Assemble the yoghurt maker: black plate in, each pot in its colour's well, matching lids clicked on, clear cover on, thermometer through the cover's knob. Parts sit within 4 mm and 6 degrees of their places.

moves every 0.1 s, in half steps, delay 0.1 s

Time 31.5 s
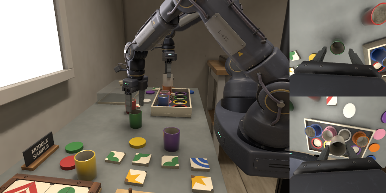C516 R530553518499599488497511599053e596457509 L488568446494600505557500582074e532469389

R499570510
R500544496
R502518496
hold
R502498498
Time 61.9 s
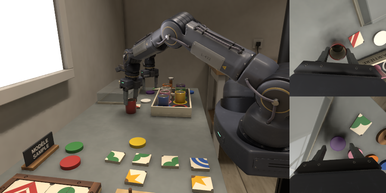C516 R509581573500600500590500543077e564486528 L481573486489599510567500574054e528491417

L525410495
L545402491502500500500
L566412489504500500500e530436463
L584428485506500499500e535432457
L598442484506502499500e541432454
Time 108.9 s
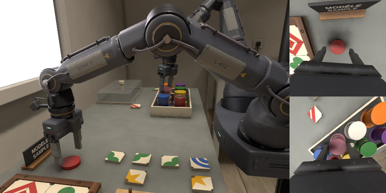C516 R526563501489599511568500573059e592455505 L440581383500600500534500594077e512493365

R504506500 L502514500
R502510500 L502530500
R500510502 L502536498
R498508504 L502528500500500500478
R498506504495500493500 L502516500
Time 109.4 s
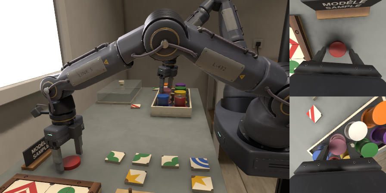C516 R526565501489599511568500573059e591456506 L440587382500600500534500594077e510496366

R500508502489500487500
R502508500486500484500
R504510498486500484510
R502506498491500491508
R502502498 L502498500500500500496
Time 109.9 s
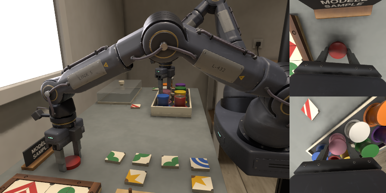C516 R526567501500600500568500573063e586459509 L440588383500600500534500594059e510497366

hold
R502496498500500500500
R502482498
R502472498
R502478498
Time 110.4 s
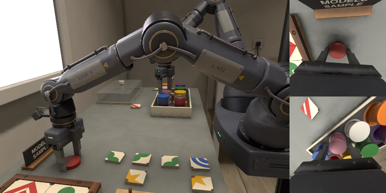C516 R526565501500600500568500573067e587458509 L440588383500600500534500594059e510497366

hold
R500500500
R500500500500500500479
R502500500
hold
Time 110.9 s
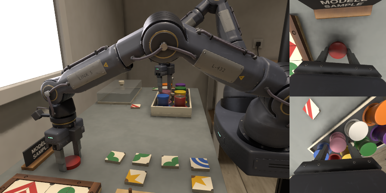C516 R526564501500600500568500573067e588458508 L440588383500600500534500594059e510497366

hold
hold
hold
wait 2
R502512500 L502482500
R502524500 L506464503
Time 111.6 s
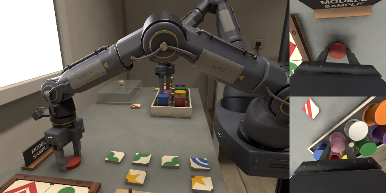C516 R526564501500600500568500573046e587458509 L440588383500600500534500594059e510496366

R502526500 L520440518502500502500
R504526500 L538428536
R504528500 L558428557502500504500
R504526500 L569444566502500504500
R504512500 L577456573502500504500
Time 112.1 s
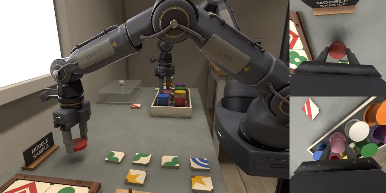C516 R525565501500600501568500573046e586458509 L449573391497600501534500594059e520480367

R502496500500500500513 L579464575502500504500e547444509
R497488506502498502500 L582470577502500504500
R488482515503496506500 L584472577502500504500
R464480536507492511500 L586476578502500504500
R441480560510490515500 L584482575
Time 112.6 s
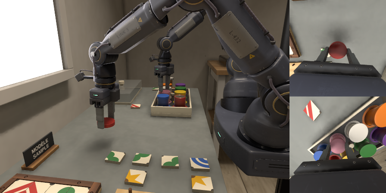C516 R524563503498600502567500574058e588458509 L470565410493600502534500594059e532467371

R428486573510490515500 L582486575502500502500
R421490578510490515500 L584488577502500502500
R419494580509492513500 L584488577502500502500
R421494580509492511500 L584490577502500502500
R421496580507494509500e456538532 L584490577502500502500
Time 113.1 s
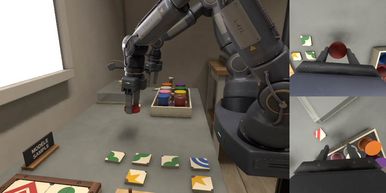C516 R504561523485599509560501580059e579463513 L491562430491600503534500594059e541461379

R421496578507494511500 L586492578502500502500
R421498578509492513500 L584494575502500502500
R421496576511490513500 L582494575502500502500
R419496576510490515500 L584494577
R419496578510490515500 L584496577502500502500
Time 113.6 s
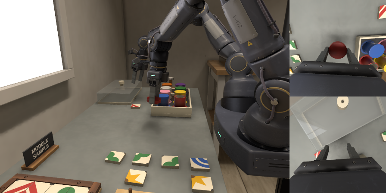C516 R484560543475596515554501584059e568474520 L512560450488599504533500594059e549458390

R419496578510490515500 L584496575
R422494572510490515500 L584498575502500502500
R433494561509492513500 L584498575
R449496549507494509500 L581500571500502502500
R469496527503496506500 L566510557502502502500
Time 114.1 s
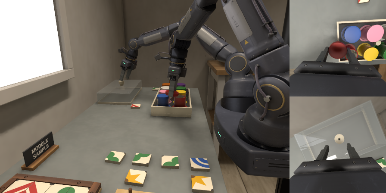C516 R466560561464591519547500588059e559486525 L532560468487599505533500594059e556458401

R487496509 L546522541502500502500
R498496500502500502500 L524520519
L510512505
hold
R500496498
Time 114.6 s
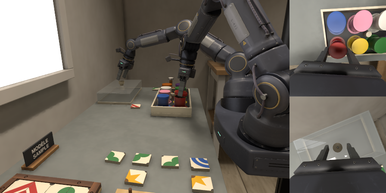C516 R462560565462590520546500589059e556490525 L542563477485599505533500594059e560461410

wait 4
R502498496
L500498496
R502496496
hold
hold
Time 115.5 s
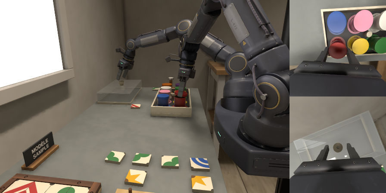C516 R462560565461590520546500589059e556490525 L542563477485599505533500594059e560461410

hold
R502506498 L502506498
R502516498 L500510498
R502530498 L498512500
R502536496 L494508501
R500530496 L496506500497500492500
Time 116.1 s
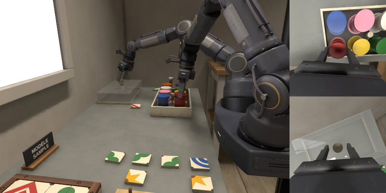C516 R462564565461590520546500589059e556492526 L542566477485599505534500594059e560462412

R500518498500500500467 L498506498496500483500
R500508498 L502508498494500479500
R502502498 L504508498494500481510
L504504496495500487508
hold
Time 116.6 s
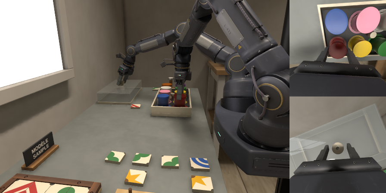C516 R462568565462590520546500589048e555493526 L541568478499600500533500594059e552466413

hold
L502496500
L500482500
L500470498
L500476498
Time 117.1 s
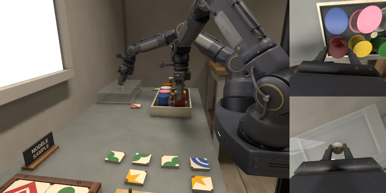C516 R462568565462590520546500589035e555493526 L541566478500600500533500594067e553465411

L500494498
hold
hold
L502498496500500500479
hold
hold
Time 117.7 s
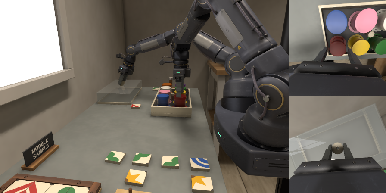C516 R462568565462590520546500589035e555493526 L541564477500600500533500594067e553465411

hold
hold
L500500498
hold
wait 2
L502514498
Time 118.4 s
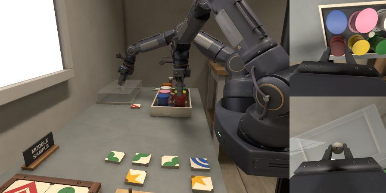C516 R462568565462590520546500589035e555493526 L541564477500600500533500594046e553465411

L502526498
L502530498
L502534498
L502536498
L502532496
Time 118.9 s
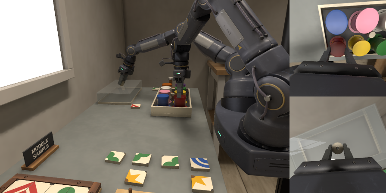C516 R462568564462590520546500589035e555494526 L541565478500600500533500594046e552465412

L502516496e490510501
L502496496
L503478490
L502462480500498500514
L500452448500488500500
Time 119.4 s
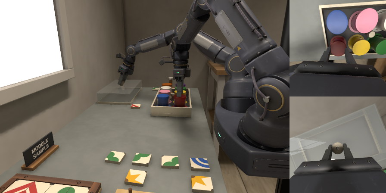C516 R462568565462590520546500589035e555494526 L541563477500600499533500594046e552465411

L495452417502476500500
L491462392502474500500
L492474383500476500500
L493484377498478500500
L493490379500480500500
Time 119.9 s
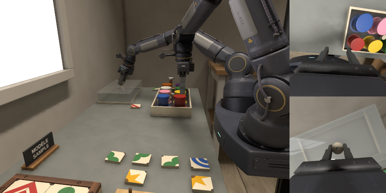C516 R462568565462590520546500589035e555494526 L539554450500600500513500599060e558453386

L493496395500484500500
L495498419498488500500
L497498451
L501498476
hold
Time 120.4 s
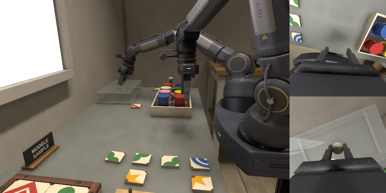C516 R462568565462590520546500589035e555494526 L537553433500600500505500600060e562451373

hold
hold
R502480498
R505460494
R518430484
R537410470e547436491
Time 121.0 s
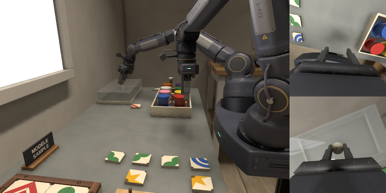C516 R462564564462590520546500589035e557490525 L537553433500600500505500600060e562450372

R561408456
R576424446
R585446437500502500500
R590458433
R594468432
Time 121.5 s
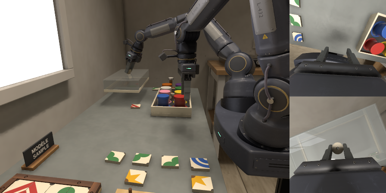C516 R479546552461590520547500588035e577468519 L537553433500600500505500600060e562450373

R594472432
R594478432
R596480428
R596486430
R598488428
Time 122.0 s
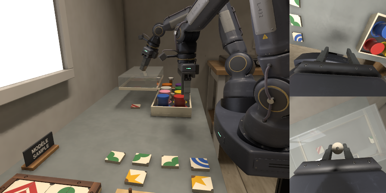C516 R503541534461590521547500588035e598455507 L537553433500600500505500600060e562450373

R598490428500502500500
R598492428
R596494428
R592498431
R574506444
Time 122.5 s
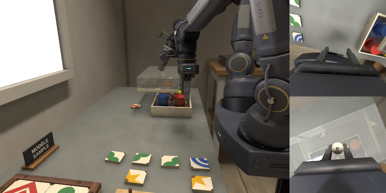C516 R527539516461590521548500588035e621451493 L537553433500600500505500600060e562450373

R555514460
R529514477
R511506491
R502500498
hold
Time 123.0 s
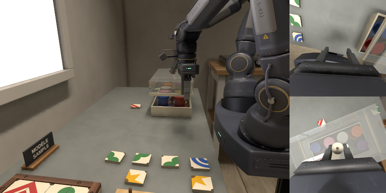C516 R536542510462590521547500588035e627451489 L537553433500600500505500600060e561450373

L502500498
hold
R502500498
R502512498500500500500
R502530498
R502546498
R502556498
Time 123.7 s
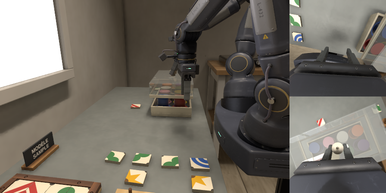C516 R536547510462590521548500588035e623451491 L537553433500600500505500600060e561450373

R502546498
R502530498
R502518498
R502516496500498500519
hold
